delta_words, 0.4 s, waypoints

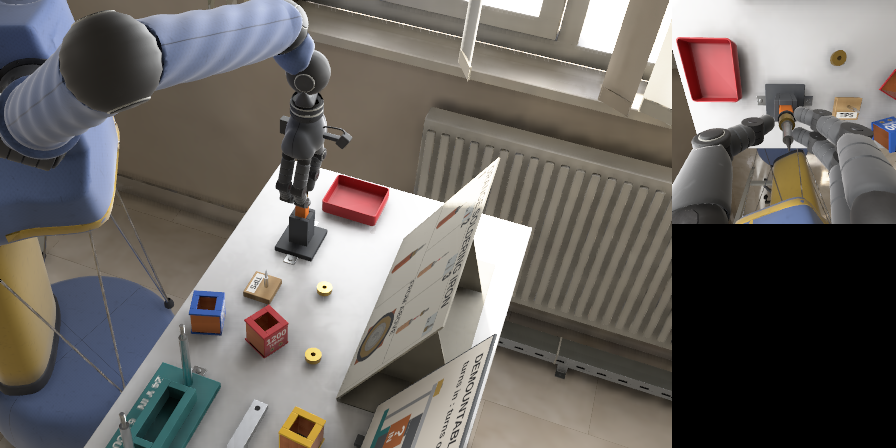R -10 1043 1195, -1 100 -1, -41 -1 -91, 24, tips 0 -24 176, 15 22 177, -15 22 178. Camera 1182, 3 69 73, 100 -5 0

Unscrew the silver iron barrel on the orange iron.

R right 2 near 1 cw 45 tipright 1 close 1t500500500i500500500m500501500
